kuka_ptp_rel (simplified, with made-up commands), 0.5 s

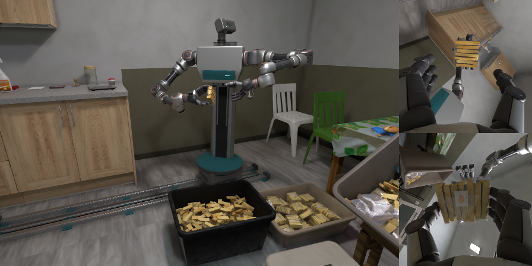R joints 33 37 -67 101 -19 37 20, 478 17 942, 0 99 16, -71 -11 70, 90, tips 0 -57 145, 23 50 147, 0 50 147, -23 50 146. L joints 94 66 -104 117 160 -40 140, 483 154 974, -2 -95 -32, 68 -25 69, 114, tips 0 66 145, 23 -65 147, 0 -65 147, -23 -65 147. Torso joints 646. Base. Camera 1946 387 1205, -91 -27 -33, -29 96 0

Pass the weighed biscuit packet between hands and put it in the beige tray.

R: PTP_REL {A1 -1.59, A2 -6.94, A3 0.88, A4 -4.03, A5 1.28, A6 1.03, A7 -3.67}
R: GRIP(75.1)
L: PTP_REL {A1 -10.24, A2 -2.67, A3 7.84, A4 1.27, A5 -1.64, A6 5.47, A7 0.85}
L: GRIP(114.1)
